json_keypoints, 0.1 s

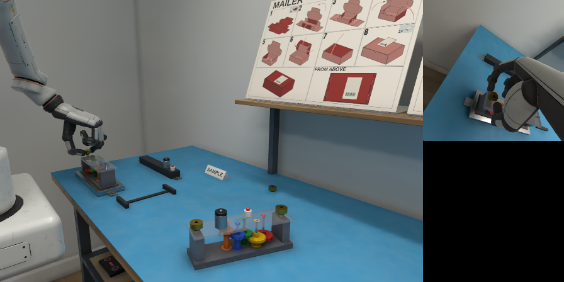R 395 458 76, 4 0 -100, 98 -18 4, 5, tips 9 47 155, 40 84 157, 9 63 98, -14 59 88, -31 58 79. Base. Camera 93 -605 361, 61 76 -23, 78 -62 -1
{"arm": {"points": [390.3, 458.3, 196.4, 382.8, 460.8, 76.0, 407.8, 456.2, 77.0], "thumb": [8.7, 46.9, 154.6], "index": [40.3, 83.9, 157.0], "middle": [8.8, 63.4, 98.2], "ring": [-14.1, 59.3, 88.4], "little": [-31.0, 57.7, 79.3]}, "base": [0.0, 0.0, 0.000]}

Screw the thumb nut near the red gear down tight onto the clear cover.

{"arm": {"points": [390.3, 458.2, 196.4, 385.4, 460.2, 76.1, 405.1, 456.5, 76.9], "thumb": [12.7, 55.9, 152.6], "index": [36.3, 74.9, 154.0], "middle": [8.8, 63.4, 97.7], "ring": [-14.1, 59.3, 88.6], "little": [-30.7, 57.7, 79.3]}, "base": [-0.1, -0.2, 0.000]}
